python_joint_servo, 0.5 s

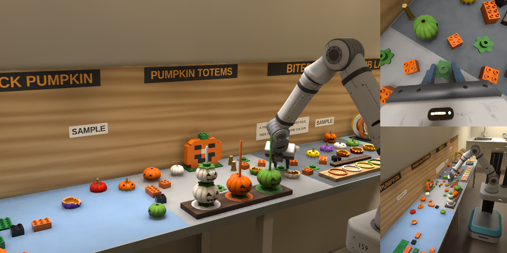R joints 86 31 115 -71 34 120, -16 -557 820, -50 -36 -79, -58 82 0, 38. Torso joints 385. Base. Camera 1152 578 1334, -52 -82 -22, -84 54 1
arm.servo_j([1.495, 0.539, 1.999, -1.235, 0.593, 2.090])
arm.gripper.move(0.038)
torso.move(0.385)
base.move(0.000, 0.000, 0.000)

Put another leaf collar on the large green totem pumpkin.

arm.servo_j([1.492, 0.531, 1.998, -1.225, 0.601, 2.079])
arm.gripper.move(0.020)
